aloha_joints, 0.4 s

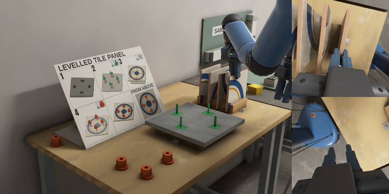R joints 12 -26 136 14 -108 -78, 280 -206 108, 8 22 -97, 94 -34 0, 28. L joints -42 34 74 11 -98 -45, 482 -209 157, -1 -26 -97, -100 0 1, 9. Torso joints 778. Base. Camera -206 1079 579, 64 -69 -34, -74 -68 0
[-0.738, 0.586, 1.298, 0.199, -1.706, -0.788, 0.09, 0.215, -0.449, 2.375, 0.247, -1.887, -1.357, 0.30, 0.778, 0.000, 0.000, 0.000]

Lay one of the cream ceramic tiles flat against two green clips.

[-0.738, 0.605, 1.365, 0.201, -1.788, -0.774, 0.00, 0.215, -0.451, 2.377, 0.246, -1.885, -1.357, 0.30, 0.778, 0.000, 0.000, 0.000]
